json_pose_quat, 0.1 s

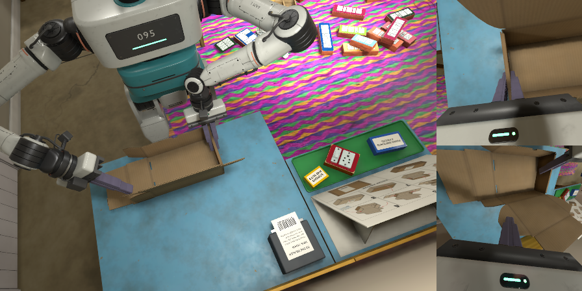R 478 -186 175, 23 50 -83, 16 83 54, 0. L 363 92 37, 37 -1 -93, 1 -100 1, 9. Base. Camera 811 48 917, -45 6 -89, 30 95 -9
{"right": {"position": [0.478, -0.186, 0.175], "rotation": [0.091, 0.109, 0.951, 0.275], "gripper": 0.000}, "left": {"position": [0.363, 0.092, 0.037], "rotation": [0.006, 0.982, 0.004, 0.190], "gripper": 0.009}, "base": [0.000, 0.000, 0.000]}

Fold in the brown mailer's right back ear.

{"right": {"position": [0.518, -0.196, 0.172], "rotation": [0.063, 0.106, 0.946, 0.300], "gripper": 0.004}, "left": {"position": [0.363, 0.092, 0.036], "rotation": [0.008, 0.982, 0.004, 0.190], "gripper": 0.007}}
